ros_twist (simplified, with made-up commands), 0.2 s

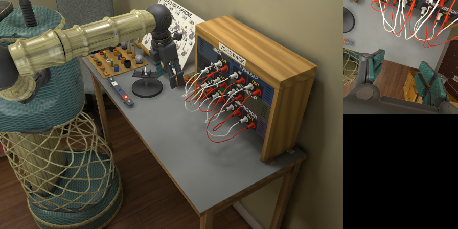R 660 -217 1151, 12 10 -99, 64 -77 0, 79. Camera 834 -1209 1827, -13 75 -65, 99 15 -3

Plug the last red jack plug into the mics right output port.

twist: {linear: {x: -0.055, y: -0.048, z: 0.006}, angular: {x: 0.00, y: 0.00, z: 0.00}}
gripper: {position: 0.110}
